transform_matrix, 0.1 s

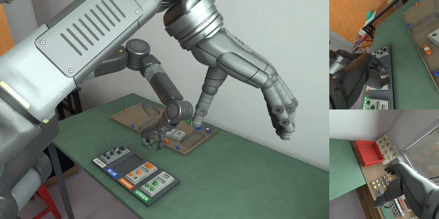R 580 -180 472, 0 0 -100, 100 0 0, 96, tips 15 -12 123, 21 106 124, 4 106 125, -13 107 122, -28 104 102. L 349 292 79, -5 0 -100, 96 -27 -5, 10, tips 15 -29 124, 15 -65 125, 6 -43 73, -10 -40 65, -21 -39 59. Base. Camera 529 -522 661, -14 88 -45, 99 14 -3
right matrix: -0.001 1.000 -0.002 0.580 1.000 0.001 -0.003 -0.180 -0.003 -0.002 -1.000 0.472; gripper: 0.096; thumb: 0.015 -0.012 0.123; index: 0.021 0.106 0.124; middle: 0.004 0.106 0.125; ring: -0.013 0.107 0.122; little: -0.028 0.104 0.102
left matrix: 0.272 0.961 -0.051 0.349 0.962 -0.272 0.002 0.292 -0.012 -0.050 -0.999 0.079; gripper: 0.010; thumb: 0.015 -0.029 0.124; index: 0.015 -0.065 0.125; middle: 0.006 -0.043 0.073; ring: -0.010 -0.040 0.065; little: -0.021 -0.039 0.059
base: 0.000 0.000 0.000

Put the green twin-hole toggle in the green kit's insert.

right matrix: -0.002 1.000 -0.003 0.580 1.000 0.002 -0.004 -0.179 -0.004 -0.003 -1.000 0.472
left matrix: -0.039 0.998 -0.051 0.360 0.999 0.038 -0.015 0.327 -0.013 -0.051 -0.999 0.078; gripper: 0.014; thumb: 0.015 -0.027 0.125; index: 0.014 -0.067 0.125; middle: 0.007 -0.043 0.075; ring: -0.011 -0.040 0.066; little: -0.021 -0.039 0.060
